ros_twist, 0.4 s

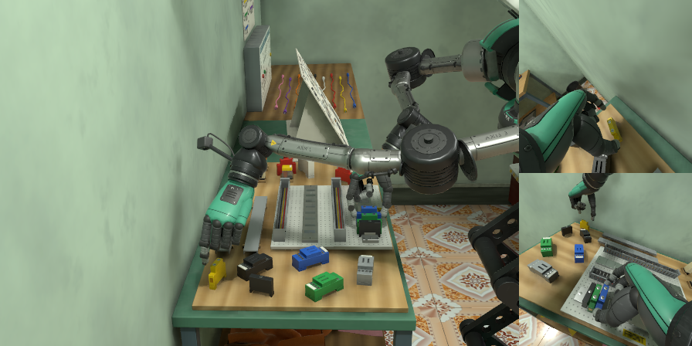R 415 28 70, 1 38 -92, 100 0 1, 32, tips 15 15 124, 15 78 125, 7 45 63, -10 42 56, -22 42 51. L 727 227 89, 20 -6 -98, -29 -96 0, 43, tips 15 -7 124, 15 -87 126, 6 -43 75, -10 -40 66, -22 -39 60. Base. Camera 529 1253 664, 9 -92 -38, -100 -8 -5

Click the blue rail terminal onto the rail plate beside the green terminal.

right_twist: {linear: {x: -0.001, y: 0.001, z: -0.013}, angular: {x: 0.00, y: 0.00, z: 0.00}}
right_gripper: {position: 0.016}
right_thumb: {thumb_x: 0.000, thumb_y: 0.000, thumb_z: 0.000}
right_index: {index_x: 0.000, index_y: 0.000, index_z: 0.000}
right_middle: {middle_x: 0.000, middle_y: 0.000, middle_z: 0.000}
right_ring: {ring_x: 0.000, ring_y: 0.000, ring_z: 0.000}
right_little: {little_x: 0.000, little_y: 0.000, little_z: 0.000}
left_twist: {linear: {x: 0.000, y: 0.000, z: 0.000}, angular: {x: 0.00, y: 0.00, z: 0.00}}
left_gripper: {position: 0.044}
left_thumb: {thumb_x: 0.000, thumb_y: 0.000, thumb_z: 0.000}
left_index: {index_x: 0.000, index_y: 0.000, index_z: 0.000}
left_middle: {middle_x: 0.000, middle_y: 0.000, middle_z: 0.000}
left_ring: {ring_x: 0.000, ring_y: 0.000, ring_z: 0.000}
left_little: {little_x: 0.000, little_y: 0.000, little_z: 0.000}
cmd_vel: {linear: {x: 0.000, y: 0.000}, angular: {z: 0.000}}
